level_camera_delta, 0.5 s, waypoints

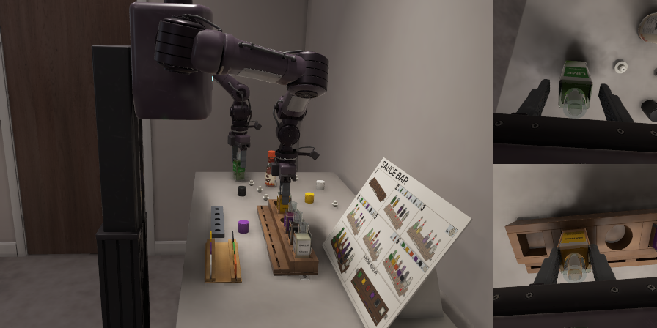R 132 476 1291, 0 100 0, 8 0 -100, 39. L -18 485 1721, 0 100 0, 44 0 -90, 68. Base. Camera 1432, 1 27 96, 100 -3 0

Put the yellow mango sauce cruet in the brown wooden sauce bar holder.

R500502500500500500512 L501501500499499500456 B500500500
